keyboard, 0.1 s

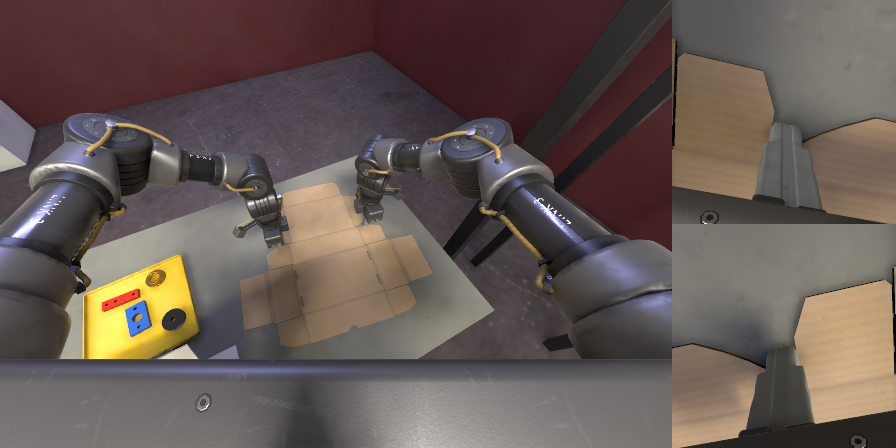R 101 686 474, 0 100 0, 29 0 -96, 0. L -181 685 389, 0 100 0, -29 0 96, 0. Base. Head 0 56. Camera 699, 0 83 56, 100 0 0

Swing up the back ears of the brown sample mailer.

R> d10 s5 e1 L> d8 w3 e2
